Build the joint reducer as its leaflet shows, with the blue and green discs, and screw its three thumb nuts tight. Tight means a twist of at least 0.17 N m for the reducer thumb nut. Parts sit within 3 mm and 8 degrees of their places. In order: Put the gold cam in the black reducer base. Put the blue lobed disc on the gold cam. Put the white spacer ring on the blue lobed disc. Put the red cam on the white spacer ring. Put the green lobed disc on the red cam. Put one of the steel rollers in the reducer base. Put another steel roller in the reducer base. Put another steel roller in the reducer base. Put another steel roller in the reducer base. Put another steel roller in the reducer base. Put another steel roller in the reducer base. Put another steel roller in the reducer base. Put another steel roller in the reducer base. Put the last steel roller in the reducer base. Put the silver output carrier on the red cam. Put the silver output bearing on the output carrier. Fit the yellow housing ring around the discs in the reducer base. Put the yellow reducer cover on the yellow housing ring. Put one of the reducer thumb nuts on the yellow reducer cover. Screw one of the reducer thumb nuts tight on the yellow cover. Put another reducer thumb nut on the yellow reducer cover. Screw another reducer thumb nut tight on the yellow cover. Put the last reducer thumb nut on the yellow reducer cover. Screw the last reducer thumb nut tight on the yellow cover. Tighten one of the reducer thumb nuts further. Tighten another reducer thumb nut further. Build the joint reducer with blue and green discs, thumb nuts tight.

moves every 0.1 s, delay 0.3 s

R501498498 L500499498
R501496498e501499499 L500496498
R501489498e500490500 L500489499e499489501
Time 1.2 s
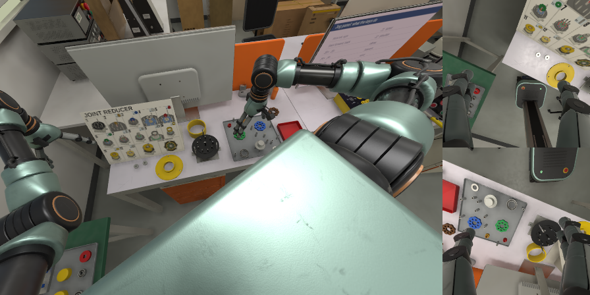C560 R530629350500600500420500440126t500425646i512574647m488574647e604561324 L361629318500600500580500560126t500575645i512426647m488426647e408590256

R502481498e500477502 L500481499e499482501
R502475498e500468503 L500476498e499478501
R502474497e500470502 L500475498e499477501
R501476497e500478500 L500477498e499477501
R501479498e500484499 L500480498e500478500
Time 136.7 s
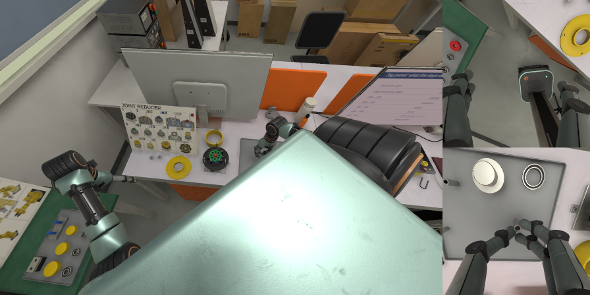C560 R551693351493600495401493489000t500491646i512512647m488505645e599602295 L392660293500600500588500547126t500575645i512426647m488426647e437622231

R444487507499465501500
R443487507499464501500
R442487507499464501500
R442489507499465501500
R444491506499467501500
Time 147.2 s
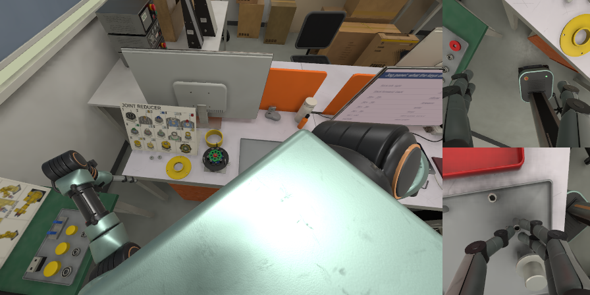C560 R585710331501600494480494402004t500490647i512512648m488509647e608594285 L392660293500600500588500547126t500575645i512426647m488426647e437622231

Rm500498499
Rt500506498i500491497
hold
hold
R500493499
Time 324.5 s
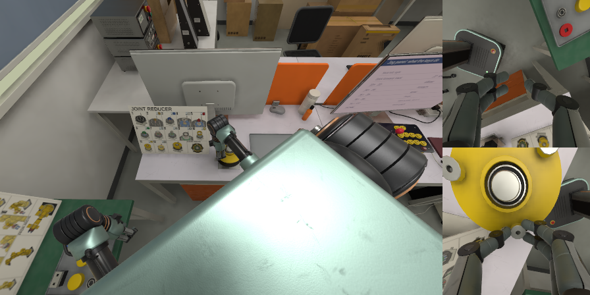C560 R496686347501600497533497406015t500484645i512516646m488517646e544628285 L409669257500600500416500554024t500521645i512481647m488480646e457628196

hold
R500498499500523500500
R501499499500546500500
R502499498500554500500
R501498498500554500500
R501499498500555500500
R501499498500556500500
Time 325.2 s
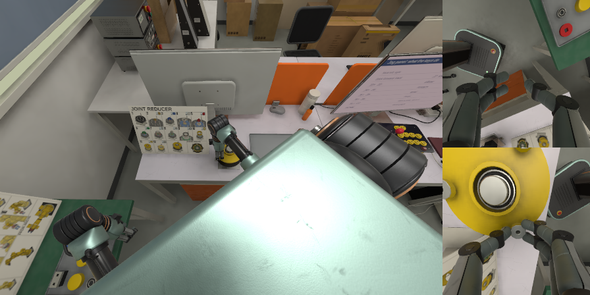C560 R496686347500600497499497400015t500484645i512516646m488516646e544628285 L409669257500600500416500554024t500521645i512481647m488480646e457628196

R501498498500556500500
R501498498500556500500
R501499498501557500500
R500499498501557500500
R500498498500558500500
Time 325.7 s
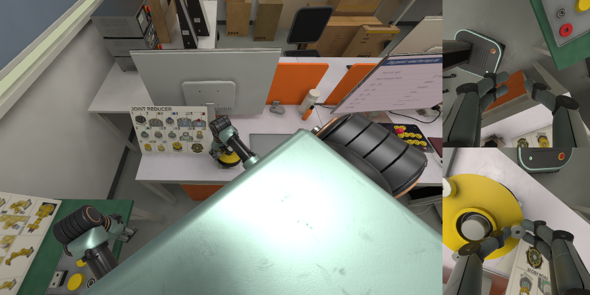C560 R497686347497600498414497449015t500484645i512515646m488516646e546628284 L409669257500600500416500554024t500521645i512481647m488480646e457628196

R500499498500558501500
R500499498500558501500
R500498498500558500500
R499499498500558500500
R499499499500559500500
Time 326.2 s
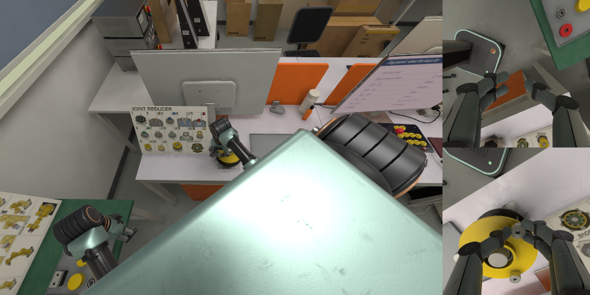C560 R497686346497600502415497552015t500484645i512515646m488517646e547628281 L409669258500600500416500554024t500521645i512481647m488480646e457628197

R499498499500558500500
R499499499500558500500
R499499499500559501500
R500498499500559501500
R500498500500557500500
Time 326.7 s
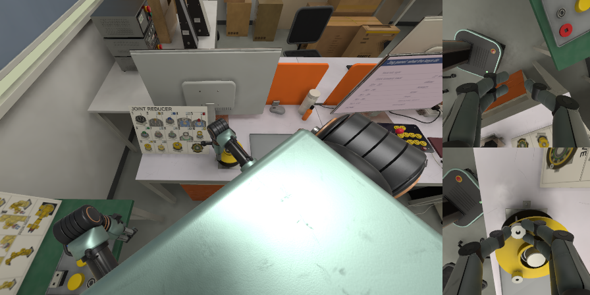C560 R496686346501600503506497600015t500484645i512516646m488517646e544628280 L409669257500600500416500554024t500521645i512481647m488480646e457628197

R500499500500558500500
R500499500501558500500
R501498500500558500500t500508497
R501499500500557500500t500504499i500498500m500496499
R501499500500557500500t500500499i500501500m500501500
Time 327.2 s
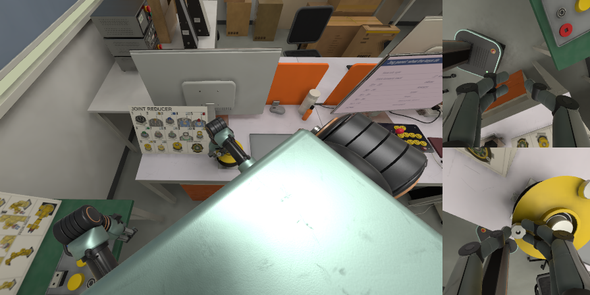C560 R496686346503600501592497540015t500485645i512516646m488517646e542628282 L409669257500600500416500554024t500521645i512481647m488480646e458628196

R501498499500545500500t500499500i500502500m500502500
R501499499500521500500t500497500i500503500m500503500
R500499499500505500500m500503500
Ri500502500m500501500
hold
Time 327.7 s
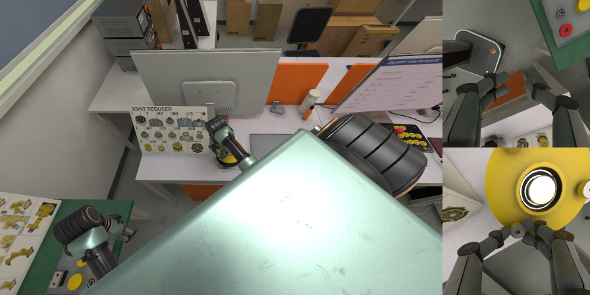C560 R496686347503600498583497444018t500483645i512517646m488518647e542628284 L409669257500600500416500554024t500521645i512481647m488480646e457628196

hold
Rt500499500
hold
Rt500499500
R500500500t500499500
hold
R501499499
R501499499500496500500
R501499498500477500500
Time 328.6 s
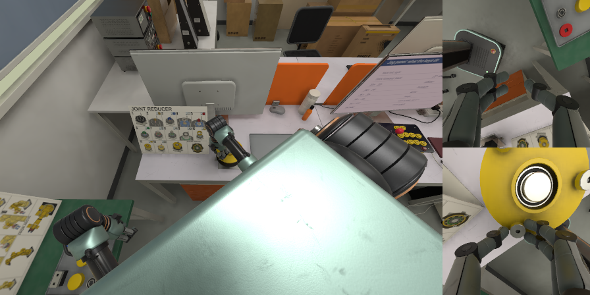C560 R496686347503600498581497441023t500480646i512520647m488520647e542628284 L409669257500600500416500554024t500521645i512481647m488480646e457628197

R500499498501456500500
R500499498501446500500
R500499497500444500500
R501499497500442500500
R502499498500442500500
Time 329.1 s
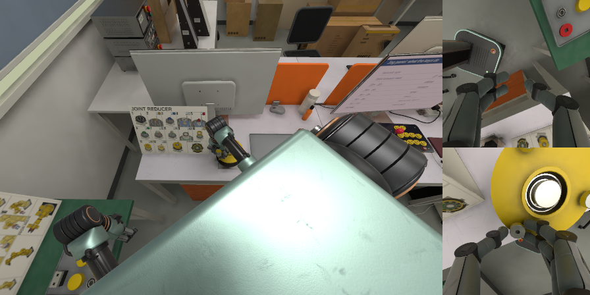C560 R496686347503600500596497472024t500479646i512520647m488520647e542628283 L409669257500600500416500554024t500521645i512481647m488480646e457628196

R502499499500442500500
R502499499500442500500
R502500498500442499500
R502499498500441499500
R502499499500442500500
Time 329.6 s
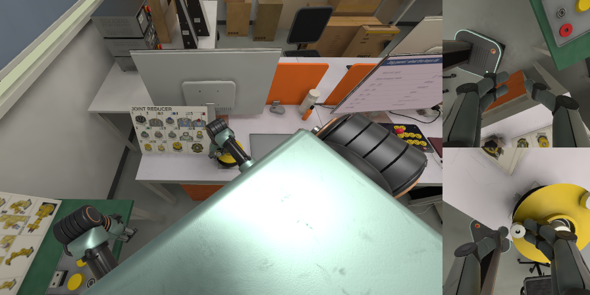C560 R496686346502600503570497571024t500479646i512520647m488520647e543628281 L409669257500600500416500554024t500521645i512481647m488480646e457628197

R502499500500443500500
R502499500500441500500
R502499500500440500500
R501499501500442500500
R501499501500443500500
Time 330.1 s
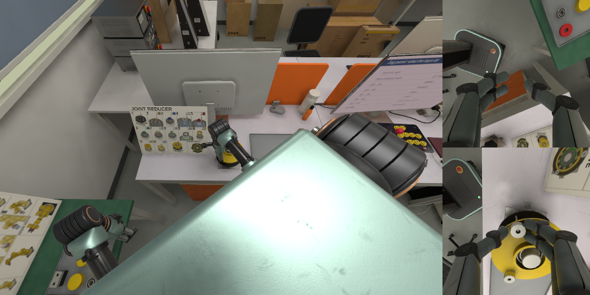C560 R497686346499600503471497596024t500479646i512520647m488520647e546628281 L409669258500600500416500554024t500521645i512481647m488480646e457628197

R501499500500442500500
R501500500500442500500
R500499501500441500500
R500499501500442499500
R500499501501444499500
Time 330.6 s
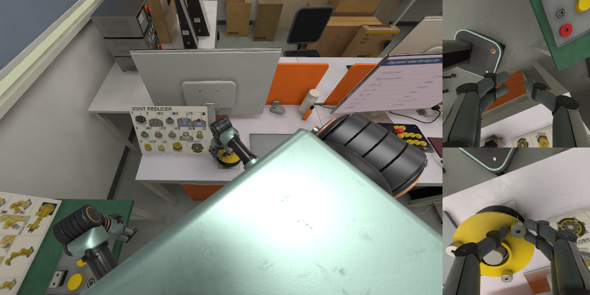C560 R497686346497600501402497517024t500479646i512520647m488520647e547628282 L409669257500600500416500554024t500521645i512481647m488480646e457628197

R499499501501443500500
R499499500500443500500
R499499499500445500500t500501500i500498500m500498500
R499499499500444500500t500505500i500495500m500495500
R499499499500445500500m500495500
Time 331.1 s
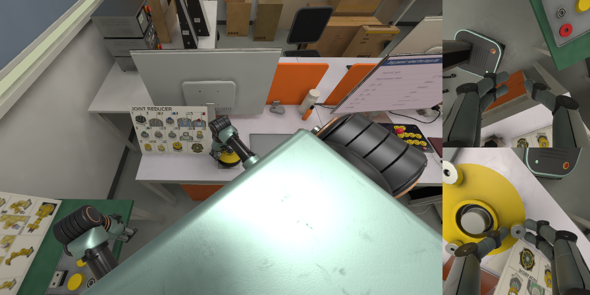C560 R497686347498600498447497415023t500479645i512520647m488520647e546628285 L409669258500600500416500554024t500521645i512481647m488480646e457628197

R499499499500460500500t500505500i500495500m500498500
R500499499500481500500t500506498i500495498m500495498
Rt500516493i500487495m500487495
Rt500526486i500479491m500480491
Rt500527485i500479490m500479490
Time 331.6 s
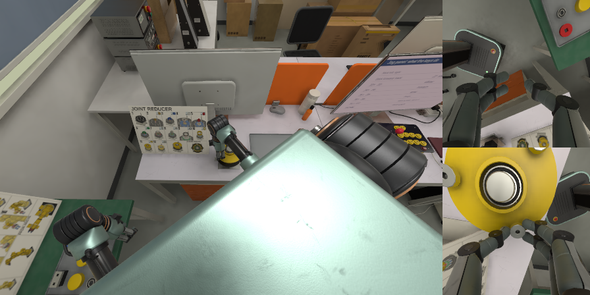C560 R496686347501600497528497404017t500483646i512517647m488516647e544628285 L409669258500600500416500554024t500521645i512481647m488480646e457628197

R501499500500514500500t500527485i500478490m500478490
R501499500500535500500
R502498500501548500500
R502498499501552500500
R502499499500551500500
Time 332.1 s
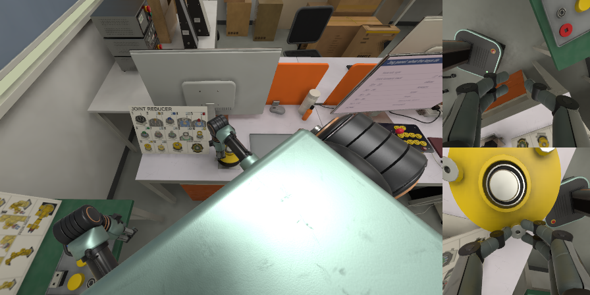C560 R496687347500600497525497403012t500485645i512515646m488515646e544628285 L409669257500600500416500554024t500521645i512481647m488480646e458628196

R502499499500552500500
R502498499500553500500
R502499499500552500500
R502499499500552500500
R501498499500552500500
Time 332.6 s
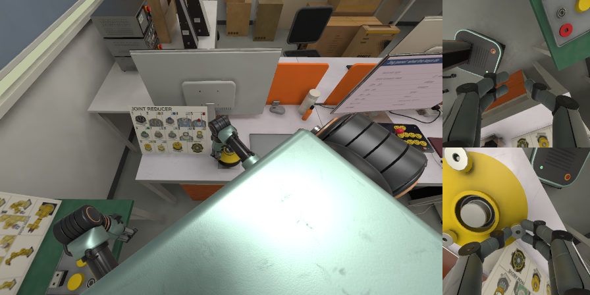C560 R497687347498600498437497423012t500485645i512515646m488515646e546628285 L409669257500600500416500554024t500521645i512481647m488480646e457628197

R501499499501553500500
R501499499501552500500
R501498499500553500500
R501499499500553500500
R501499499500552500500
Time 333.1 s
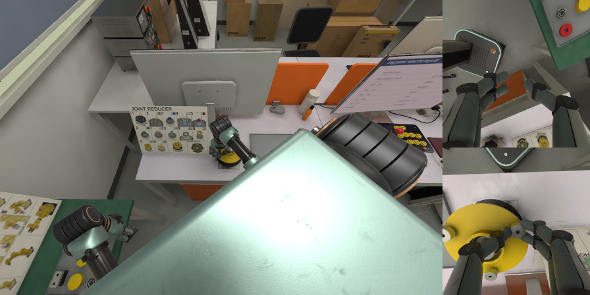C560 R497687347497600500400497509012t500485644i512515646m488514646e547628283 L409669258500600500416500554024t500521645i512481647m488480646e457628197

R500499499500553500500
R501499499501546500500
R501498499501537500500
R501499500500531500500
R501499500500530500500
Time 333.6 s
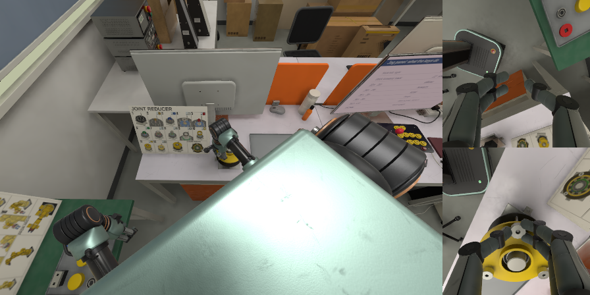C560 R497687346499600503460497592012t500485645i512515646m488514646e546628281 L409669258500600500416500554024t500521645i512481647m488480646e458628197

R501498500500530500500
R501499500500529500500
R501499500500530500500
R501499500500530500500
R501499500500529500500
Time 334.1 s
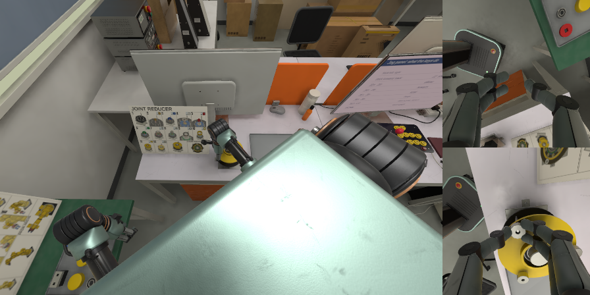C560 R497687346500600503511497599012t500485645i512515646m488514646e545628281 L409669258500600500416500554024t500521645i512481647m488480646e458628197

R501499500500529500500
R501499500500522500500
R502498499500511500500
hold
R502499499
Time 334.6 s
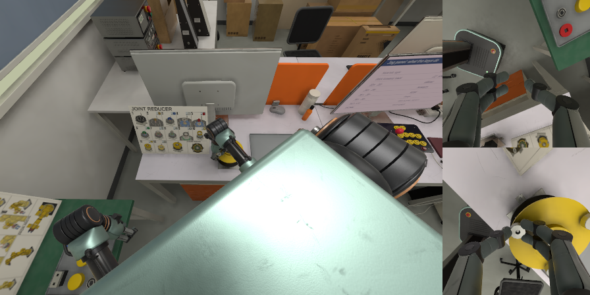C560 R496687346502600503561497579012t500485645i512514646m488514646e543628281 L409669258500600500416500554024t500521645i512481647m488480646e458628197

hold
R502499499500503500500
R502499500500509500500
R501499500500513500500
R501499499500513500500
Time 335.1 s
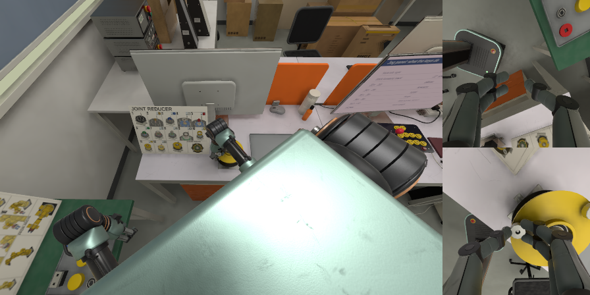C560 R496687346502600503569497573012t500485645i512514646m488514646e543628281 L409669257500600500416500554024t500521645i512481647m488480646e458628196

R501498499500513500500
R501499500500514500500
R501499499500514500500
R502498499500514500500
R501499499500514500500
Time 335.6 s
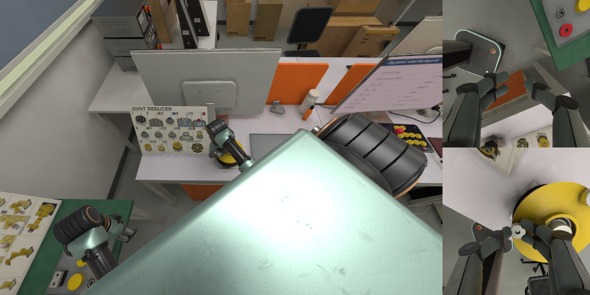C560 R496687346502600502582497557012t500485645i512514646m488514646e543628281 L409669257500600500416500554024t500521645i512481647m488480646e458628196

R501499499500514500500
R502499499500514500500
R502499499500514500500
R501499499500511500500
hold
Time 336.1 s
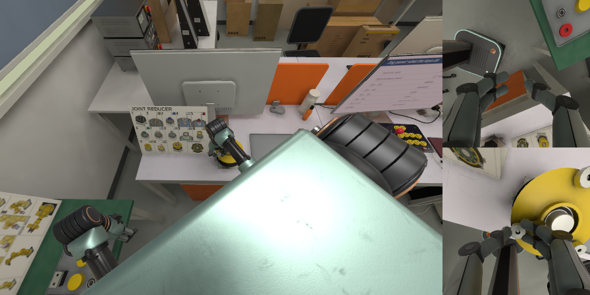C560 R496687346503600502594497535012t500485645i512514646m488515646e543628282 L409669257500600500416500554024t500521645i512481647m488480646e458628196

hold
hold
Rt500526487i500480491m500479491
Rt500513494i500490496m500490496
R502498499t500499500i500500501m500500501
